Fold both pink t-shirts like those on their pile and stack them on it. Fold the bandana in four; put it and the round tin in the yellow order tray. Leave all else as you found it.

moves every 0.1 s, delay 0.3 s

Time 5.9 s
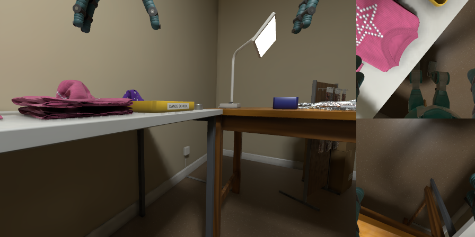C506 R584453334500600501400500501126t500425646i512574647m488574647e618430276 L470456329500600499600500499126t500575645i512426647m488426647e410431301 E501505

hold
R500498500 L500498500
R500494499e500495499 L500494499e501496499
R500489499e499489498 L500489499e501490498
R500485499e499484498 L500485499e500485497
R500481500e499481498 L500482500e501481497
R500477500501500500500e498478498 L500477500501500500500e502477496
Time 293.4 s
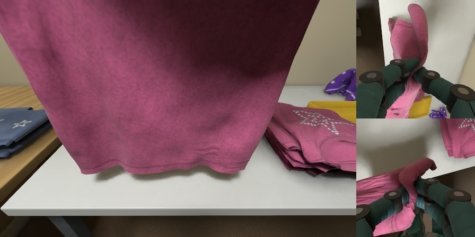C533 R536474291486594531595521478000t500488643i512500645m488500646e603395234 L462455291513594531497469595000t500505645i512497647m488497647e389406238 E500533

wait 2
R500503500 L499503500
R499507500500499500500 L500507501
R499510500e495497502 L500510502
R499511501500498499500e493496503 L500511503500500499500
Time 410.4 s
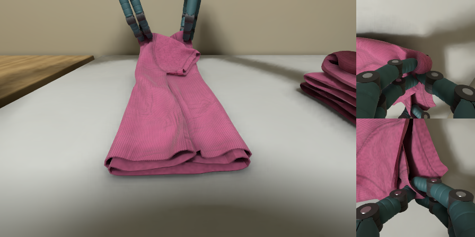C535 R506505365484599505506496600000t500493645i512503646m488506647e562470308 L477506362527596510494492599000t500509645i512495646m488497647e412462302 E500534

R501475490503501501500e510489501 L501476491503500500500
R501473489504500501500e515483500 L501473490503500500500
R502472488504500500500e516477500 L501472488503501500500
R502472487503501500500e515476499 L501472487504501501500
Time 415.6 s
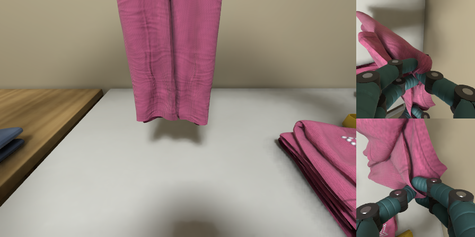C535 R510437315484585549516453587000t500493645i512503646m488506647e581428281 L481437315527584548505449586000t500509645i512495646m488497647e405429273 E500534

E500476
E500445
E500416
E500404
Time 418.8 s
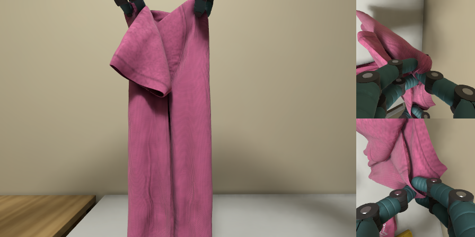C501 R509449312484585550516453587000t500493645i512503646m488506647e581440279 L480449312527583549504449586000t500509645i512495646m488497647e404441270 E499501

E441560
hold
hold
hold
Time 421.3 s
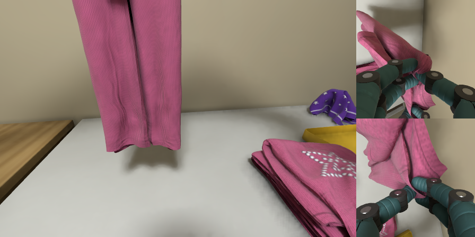C526 R497439314477585547503453588000t500493645i512503646m488506647e573430290 L468439309520583552492449585000t500509645i512495646m488497647e399431257 E491526

B488477500
B486473500
B485470500
B484468500
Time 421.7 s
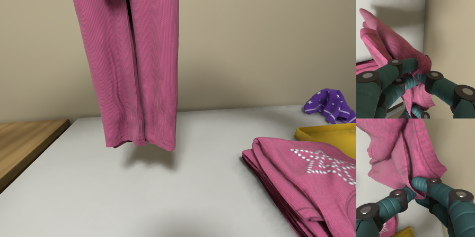C526 R497439314477585547503453588000t500493645i512503646m488506647e573430290 L468439309520583552492449585000t500509645i512495646m488497647e399431257 E491526

B483466500
B481464500
B481463500
B480463499
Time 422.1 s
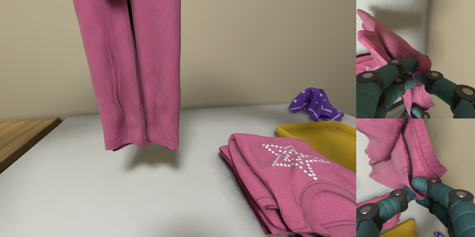C526 R497439314477585547503453588000t500493645i512503646m488506647e573430291 L469439309520583552492449585000t500509645i512495646m488497647e399431257 E491526

B481463499
B481463500
B482465500
B483467500
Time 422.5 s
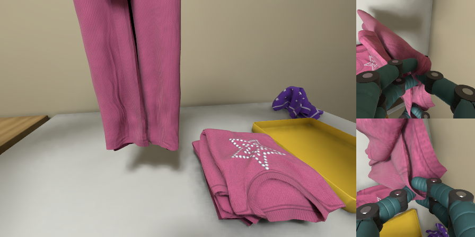C526 R497439314477585547503453588000t500493645i512503646m488506647e573430291 L469439309519583552492449585000t500509645i512495646m488497647e399431257 E491526

B484469500
B486472500
B487475500
B489479500
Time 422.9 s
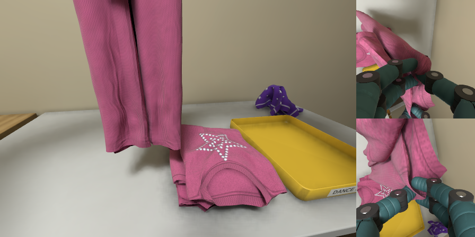C526 R497439314477585547504453588000t500493645i512503646m488506647e572430291 L469439309519583552492449585000t500509645i512495646m488497647e399431257 E491526

B491483500
B494488500
B496492500
hold
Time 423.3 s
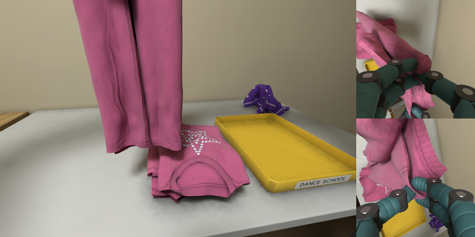C526 R497439314477585547504453588000t500493645i512503646m488506647e572430291 L469439309519583552492449585000t500509645i512495646m488497647e399431257 E491526

hold
hold
hold
hold
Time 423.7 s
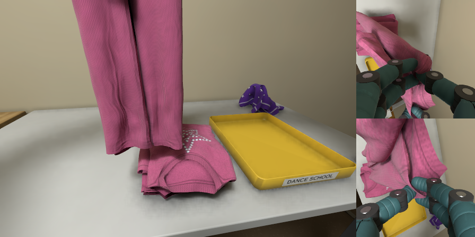C526 R497439314477585547504453588000t500493645i512503646m488506647e572430291 L469439309519583552492449585000t500509645i512495646m488497647e399431257 E491526

hold
hold
hold
R502500499 L501501499
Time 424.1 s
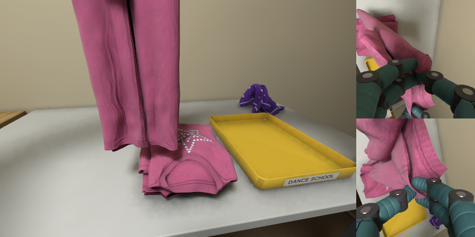C526 R497439314477585547503453588000t500493645i512503646m488506647e573430291 L469439309519583552492449585000t500509645i512495646m488497647e399431257 E491526

R505500498e507496497 L504501497
R507500497e511494495 L507501495
R509501495e513494494 L509501494
R510501494e515495494 L510501494501500500500
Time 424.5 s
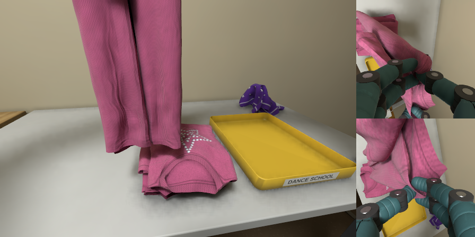C526 R497439313477585547503453588000t500493645i512503646m488506647e573430290 L469439309519583552492449585000t500509645i512495646m488497647e399431257 E491526

R511502493500500500500e516495494 L511501493
R512502493501500500500e517494492 L512502493
R513501492e519491489 L513501492501500500500
R513500491e520491488 L514500492
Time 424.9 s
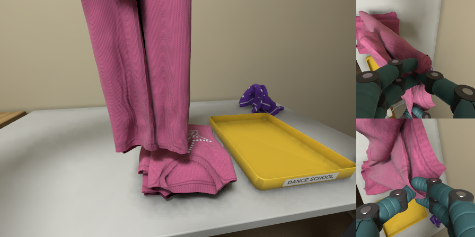C526 R501439312477585547503452588000t500493645i512503646m488506647e578428288 L472440307519583553492448585000t500509645i512495646m488497647e401430257 E491526

R513502492500500500500e517497492 L513502493
R513500493 L512501493501500500500
R513501493501500500500 L512501492
R513502492 L513502492501500500500
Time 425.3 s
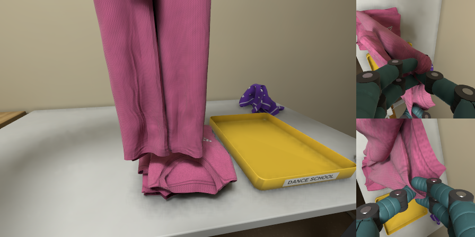C526 R506440308477585548503451587000t500493645i512503646m488506647e586424284 L478441304519582553492447584000t500509645i512495646m488497647e403429259 E491526

R513501492 L513501492501500500500
R512501493500500500500 L513501492
R512502493501500500500 L512502493501500500500
R511502494 L510502494
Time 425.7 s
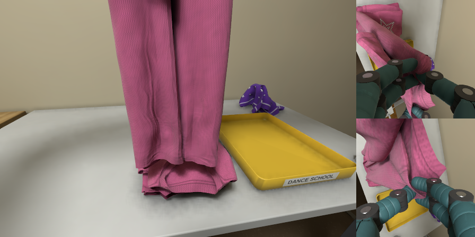C526 R512440305476584549503450587000t500493645i512503646m488506647e592425282 L483441300519582555492446584000t500509645i512495646m488497647e407427260 E491526

R509501495 L509501494
R506500496 L507500495
R505500497 L505501497
hold
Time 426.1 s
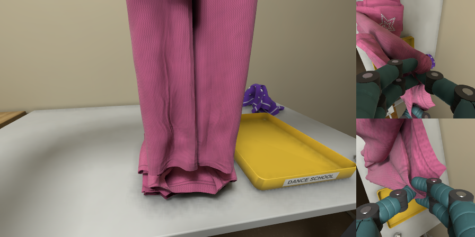C526 R517441302476583550503449586000t500493645i512503646m488506647e598426279 L488442297519581556492445583000t500509645i512495646m488497647e410426261 E491526

L501500500
hold
hold
hold
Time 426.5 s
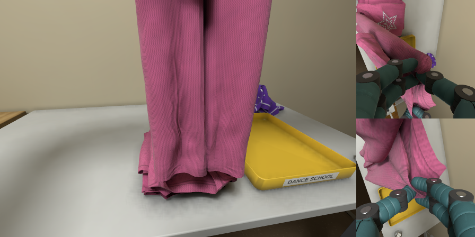C526 R520441301476583550504449586000t500493645i512503646m488506647e600426278 L491442296519581556492445583000t500509645i512495646m488497647e412425262 E491526

hold
hold
hold
R500500500501500500500
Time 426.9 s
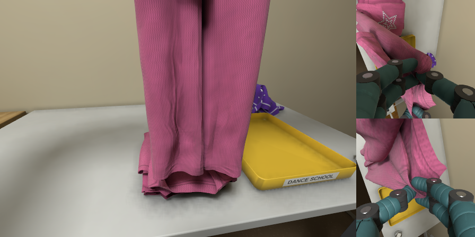C526 R520441301476583550503449586000t500493645i512503646m488506647e600426278 L491442296519581556492445583000t500509645i512495646m488497647e412425262 E491526

hold
hold
hold
hold
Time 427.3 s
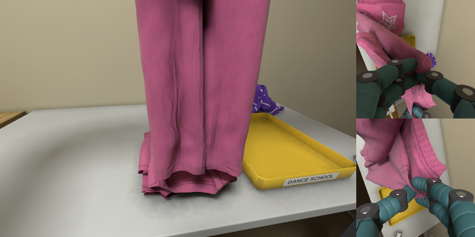C526 R519441301476583550503449586000t500493645i512503646m488506647e600426278 L491442296519581556492445583000t500509645i512495646m488497647e412425262 E491526

hold
R500502500500500501500 L499502501501499500500
R499505501 L498504502
R498507502 L498506502
R497507503 L498508503
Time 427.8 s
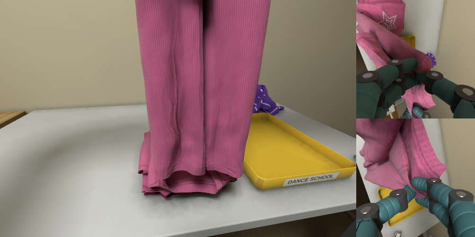C526 R519441301476583551504448586000t500493645i512503646m488506647e600426278 L491442296519581556492445583000t500509645i512495646m488497647e412425262 E491526

R497508505 L497509505
R497509505 L497509505
R497510506 L497509506
R497510508 L497509508
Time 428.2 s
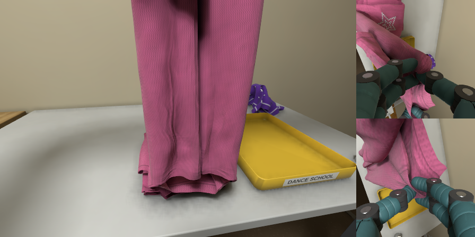C526 R519444302476583551504449586000t500493645i512503646m488506647e600427279 L490445297519580556491444582000t500509645i512495646m488497647e411427262 E491526

R498509510 L497509510
R498508511 L497508512
R498507514499500500500 L497507514499500500500
R497506517498500500500 L497506517498500500500
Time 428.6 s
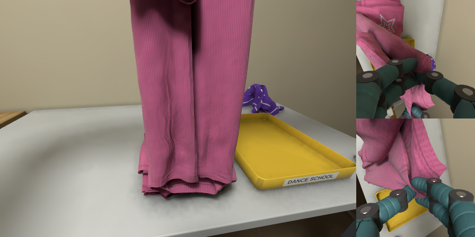C526 R517448305476583551504449586000t500493645i512503646m488506647e600429280 L488449300519580556491444582000t500509645i512495646m488497647e409430263 E491526

R497506519498500500500 L498506519497500499500
R497507520497500499500 L497507520497500499500
R497507519 L497508519498500500500
R497508518498500500500 L497509518498500500500
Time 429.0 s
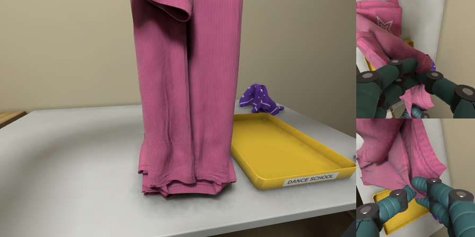C526 R516451312476584549504450587000t500493645i512503646m488506647e599432282 L487452307519582555491446584000t500509645i512495646m488497647e409433264 E491526

R497510516498500500500 L497510517498500499500
R497512516497500500500 L498511516498500499500
R497512516498500500500e496504504 L498512516498500500500
R498512516498500500500 L497513516497500500500
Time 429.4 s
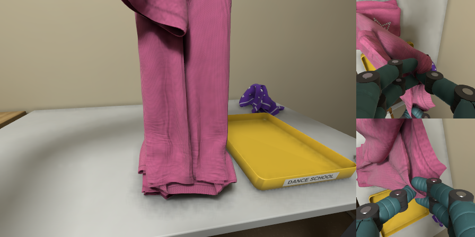C526 R515455320477586546503454589000t500493645i512503646m488506647e596435285 L486456315520584551491450586000t500509645i512495646m488497647e409436266 E491526

R498513515498500500500 L497513515
R498513514498500500500 L498512514498500499500
R498514514497500499500 L498514514497500499500
R498514514 L498515515497500500500
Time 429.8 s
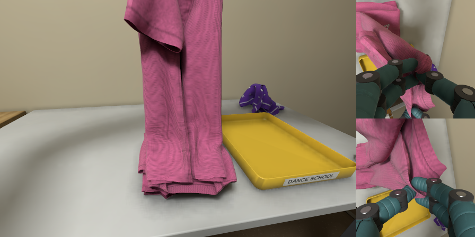C526 R514460327477588542503457590000t500493645i512503646m488506647e595437287 L485461322520586548491453588000t500509645i512495646m488497647e410440268 E491526

R498515514498500500500 L498515514498500500500
R498515513497500500500 L498515513498500500500
R498515513 L497515513498500500500
R498515512498500500500 L498515513498500499500
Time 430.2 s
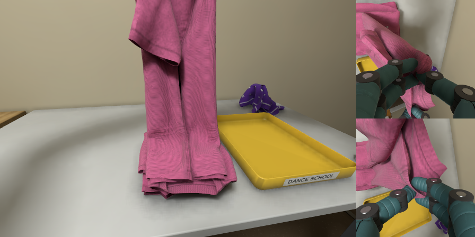C526 R513466333478589539503461592000t500493645i512503646m488506647e592440289 L484467328521587544490457590000t500509645i512495646m488497647e411443270 E491526

R498516512497500499500 L498516513497500499500
R498516513497500499500 L498516512497500500500
R498516513498500500500 L498516512498500500500
R498516512498500500500 L498516512498500499500
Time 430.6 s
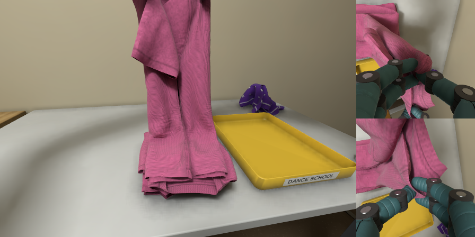C526 R512473338478591535502465593000t500493645i512503646m488506647e590444291 L483474334522589541490460591000t500509645i512495646m488497647e412447271 E491526

R498515511498500500500 L498516512497500499500
R498516511497500500500 L498516512497500500500
R498516512497500500500 L499516511498500500500
R498516512498500499500 L499517511498500500500
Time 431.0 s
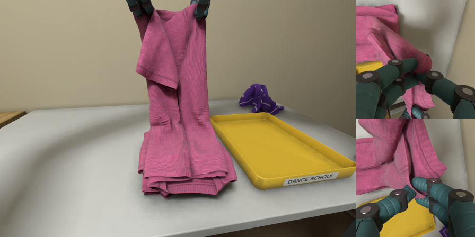C526 R511480344479593531502468595000t500493645i512503646m488506647e587448293 L482481339522590537490464593000t500509645i512495646m488497647e414451273 E491526

R498516511498500499500 L498516511497500500500
R498516510497500500500 L498515511497500499500
R498514510497500500500e492504502 L498514510498500499500
R499512510498500500500 L499513509498500500500
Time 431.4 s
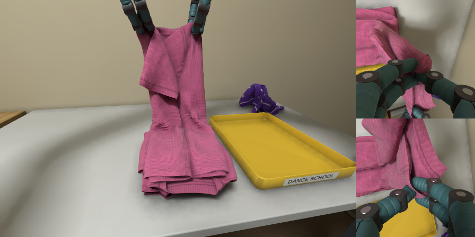C526 R510487349480594528502472596000t500493645i512503646m488506647e584452295 L481488344522592533490468594000t500509645i512495646m488497647e417455274 E491526

R498511509498500500500 L499512509498500500500
R499513508498500499500 L498512509497499500500
R499510508498501499500 L499510508
R499508507498501500500 L499507507498500500500
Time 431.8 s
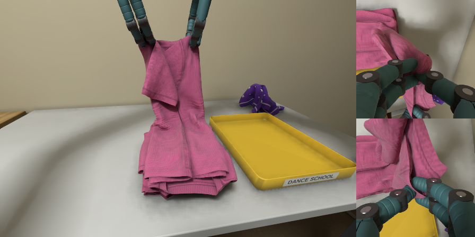C526 R509493353480595524502476597000t500493645i512503646m488506647e580454296 L481494348523593530490472595000t500509645i512495646m488497647e420458276 E491526

R499507506498500500500 L499507506
R499506505 L499506505499500499500
R499504505499500500500 L499505504499500499500
R499504504499500500500 L500504504499500500500
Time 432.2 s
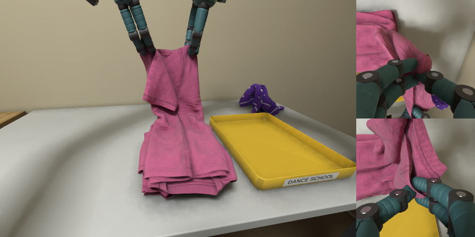C526 R509498356480596520502480598000t500493645i512503646m488506647e577456297 L480499352523594526489475596000t500509645i512495646m488497647e424459277 E491526

L500502502499500500500
hold
hold
L500500500
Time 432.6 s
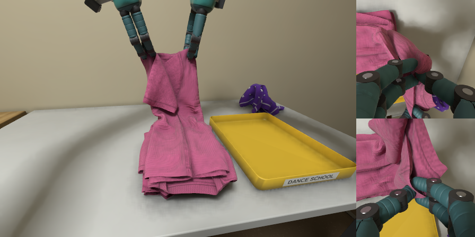C526 R508500358481596518502481598000t500493645i512503646m488506647e574457298 L480501353524594525489477597000t500509645i512495646m488497647e426460278 E491526

hold
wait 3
R501500498499500499500 L500499497
R501501495 L501499495
R501501492500500500500 L501500493
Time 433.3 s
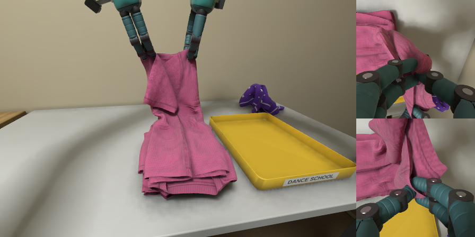C526 R508500358481596519502481598000t500493645i512503646m488506647e574458298 L480501353524594525489477597000t500509645i512495646m488497647e426460278 E491526

R502501490 L502501491500501501500
R503500489501500500500 L502501489501501501500
R503501487 L502501487501500500500
R502502484501500500500 L502502485501500500500
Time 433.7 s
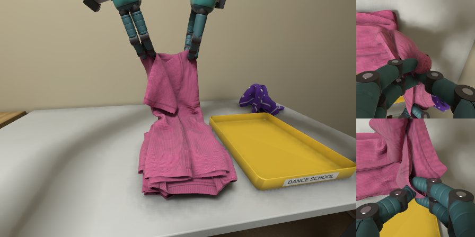C526 R509500356481597518502482598000t500493645i512503646m488506647e575458297 L480501351524594525489477597000t500509645i512495646m488497647e424460277 E491526

R503503483501500501500 L503503483502500500500
R503503482502500501500 L503503482502500500500
R504504481e516498495 L503504482501500500500
R503504481501500500500 L503504482502500500500
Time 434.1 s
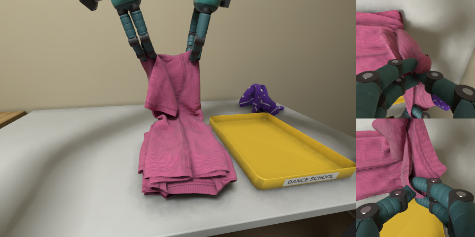C526 R510500350481596520502480598000t500493645i512503646m488506647e581458296 L481501346524594526490476596000t500509645i512495646m488497647e419461276 E491526

R503505481502500500500 L502505482
R503506481502500500500 L503506481502500500500
R503506482502500500500 L503506481502500501500
R503507481502500501500 L503507481502500501500
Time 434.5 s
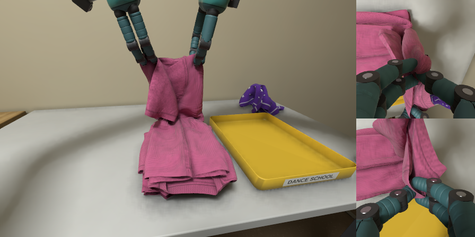C526 R511502342481595523502477597000t500493645i512503646m488506647e588458294 L482503338523593529490472596000t500509645i512495646m488497647e413463274 E491526

R503508482502500501500 L502508483502500500500
R503509482502500500500 L503510483502500500500
R503509484502500500500 L502510484502500500500
R502511484502500500500 L502510485502500500500
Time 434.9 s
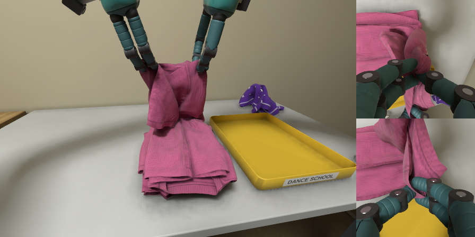C526 R513505334480594526502474596000t500493645i512503646m488506647e593459292 L484506330522592532490469595000t500509645i512495646m488497647e409464272 E491526

R502512485502500500500 L502511485502500501500
R502513486 L503513486502500501500
R503514486501500501500 L503515487502500500500
R502515487502500501500 L502516487502500500500
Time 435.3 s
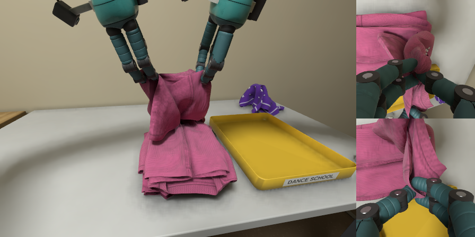C526 R514509327480593530502470595000t500493645i512503646m488506647e597461291 L485510323522591536490466593000t500509645i512495646m488497647e406467270 E491526

R502516488502500500500 L501516488502500500500
R502516490502500500500 L501515490502500500500
R501515491502500500500 L501515492502500501500
R501514492e503504499 L501514493
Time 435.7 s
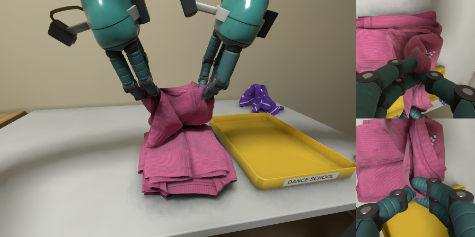C526 R515515321479592532502468595000t500493645i512503646m488506647e600464289 L486516316522590538490463592000t500509645i512495646m488497647e404470269 E491526

R501513494501500500500 L501513494501500500500
R501511496502500501500 L501512495501500500500
R500510496 L501510497
R501508497501500500500 L501508498501500500500
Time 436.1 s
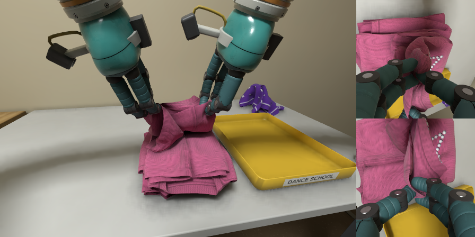C526 R515522317479591535502465594000t500493645i512503646m488506647e602467289 L486522313521589541490460591000t500509645i512495646m488497647e403474268 E491526

R501506498 L500506499
R500503499 L500504499501500500500
hold
hold
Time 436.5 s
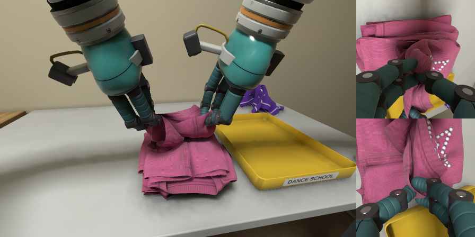C526 R516526316478590537503463593000t500493645i512503646m488506647e602469288 L487527311521588542490459591000t500509645i512495646m488497647e403477267 E491526

hold
R501502499501500500500 L500501498
R501504496 L500502495501501500500
R502505494501500500500 L500504493
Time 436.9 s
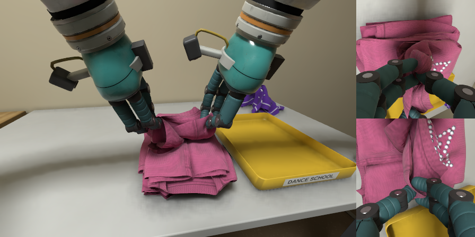C526 R516527315478590537502463593000t500493645i512503646m488506647e602470288 L487528311521588543490458590000t500509645i512495646m488497647e403478267 E491526

R502505493502500501500 L500506493501500501500
R502506492 L500507492502499501500
R502506492501500500500 L501506492
R502505494501500500500 L500504493501500500500
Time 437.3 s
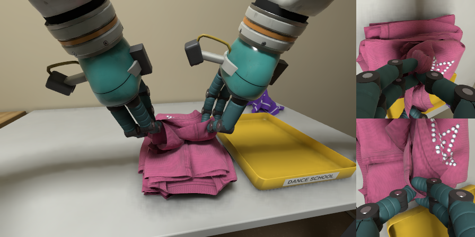C526 R516528314478590538503461592000t500493645i512503646m488506647e603471288 L487529309521587544491457590000t500509645i512495646m488497647e402479267 E491526

R501504495501500500500 L500503496
L500503498
hold
hold
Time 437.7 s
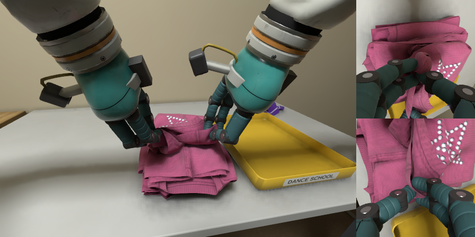C526 R517531311477589540503460591000t500493645i512503646m488506647e604473287 L487531306521587546491455589000t500509645i512495646m488497647e402481266 E491526

hold
R500500499499500500500 L500499499499500500500e499495500
R500500499497500500500t500509495i500495497m500493496 L500499499497500499500t500492496i500505498m500507496
R500500498496500499500t500495499i500509500m500506499 L500500499496500499500t500505499i500492500m500492499
R500501497496500499500t500481500i500522501m500519500 L500501498496500500500t500517501i500480501m500479500
